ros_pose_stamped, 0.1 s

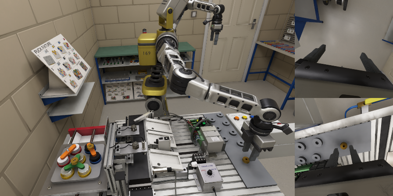R 374 -608 939, 0 0 -100, 18 -98 0, 34. L 397 245 1162, 0 0 -100, 0 100 0, 110. Base. Camera 45 -1085 1485, -10 84 -53, 99 10 -4
right_pose: {position: {x: 0.3744, y: -0.6084, z: 0.9392}, orientation: {x: -0.996, y: -0.090, z: 0.002, w: 0.000}}
right_gripper: {position: 0.0340}
left_pose: {position: {x: 0.3969, y: 0.2447, z: 1.1624}, orientation: {x: 0.000, y: 1.000, z: 0.000, w: 0.000}}
left_gripper: {position: 0.1100}
base: {forward: 0.0000, left: 0.0000, turn_left: 0.000}

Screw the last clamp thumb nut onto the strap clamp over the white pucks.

right_pose: {position: {x: 0.3739, y: -0.6075, z: 0.9302}, orientation: {x: -0.996, y: -0.090, z: 0.002, w: 0.000}}
